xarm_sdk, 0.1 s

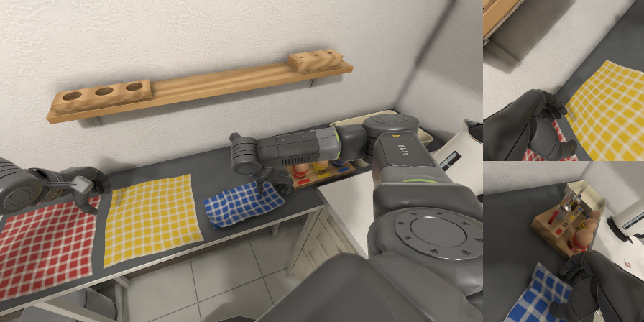R 354 -360 18, 1 3 -100, -14 -99 -3, 50, tips 15 15 124, 21 79 125, 4 79 125, -13 80 122, -27 82 110. L 520 74 110, 0 0 -100, -84 54 0, 46, tips 15 -16 124, 21 -77 125, 4 -78 125, -13 -78 122, -27 -81 109. Base. Head -34 46. Camera 59 -47 575, 57 -39 -72, -57 -82 0
right.set_servo_cartesian([354.5, -360.0, 18.1, -178.1, -0.3, -8.2])
right.set_gripper_position(439)
right.move_thumb(15.0, 14.7, 124.5)
right.move_index(21.0, 79.3, 125.0)
right.move_middle(3.8, 79.4, 125.1)
right.move_ring(-12.8, 79.8, 121.9)
right.move_little(-27.4, 81.7, 109.7)
left.set_servo_cartesian([520.2, 74.0, 110.4, -179.9, 0.0, -122.6])
left.set_gripper_position(412)
left.move_thumb(14.7, -16.0, 124.3)
left.move_index(20.9, -77.4, 125.1)
left.move_middle(3.8, -77.5, 125.1)
left.move_ring(-12.7, -78.0, 121.9)
left.move_little(-27.3, -80.7, 109.5)
base.move(0.0, 0.0, 0.0)
head.move(-34.4, 45.8)

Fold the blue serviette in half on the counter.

right.set_servo_cartesian([353.8, -359.6, 15.9, -178.2, -0.3, -8.2])
right.set_gripper_position(438)
right.move_thumb(15.0, 14.6, 124.5)
right.move_index(20.9, 79.4, 125.0)
right.move_middle(3.9, 78.9, 125.0)
right.move_ring(-12.7, 80.0, 121.9)
right.move_little(-27.4, 81.9, 109.7)
left.set_servo_cartesian([520.2, 74.0, 110.4, -180.0, 0.0, -122.6])
left.move_thumb(14.8, -16.8, 124.3)
left.move_index(20.9, -78.2, 125.0)
left.move_middle(3.9, -77.6, 125.1)
left.move_ring(-12.7, -78.1, 121.9)
left.move_little(-27.0, -80.6, 108.7)
base.move(0.0, 0.1, 0.0)
head.move(-34.5, 45.7)
